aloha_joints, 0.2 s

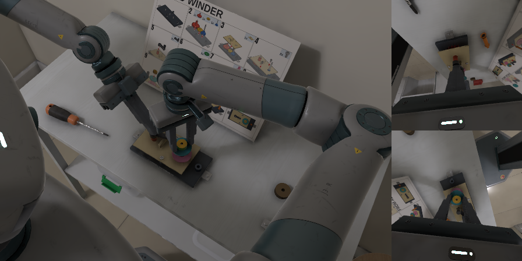R joints 80 10 -89 117 -99 94 46, 433 47 103, 0 0 -100, -87 49 -1, 36. L joints 98 57 -125 128 -78 30 -40, 433 137 84, -5 -64 -76, 100 -8 0, 0. Torso joints 680. Base. Camera 79 -203 850, 46 27 -85, 55 -84 3
[1.710, 0.989, -2.184, 2.241, -1.356, 0.517, -0.706, 0.00, 1.404, 0.183, -1.548, 2.043, -1.725, 1.643, 0.798, 0.28, 0.680, 0.000, 0.000, 0.000]

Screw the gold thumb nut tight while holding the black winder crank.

[1.707, 0.984, -2.189, 2.239, -1.366, 0.514, -0.698, 0.00, 1.436, 0.185, -1.580, 2.045, -1.711, 1.604, 0.141, 0.28, 0.680, 0.000, 0.000, 0.000]
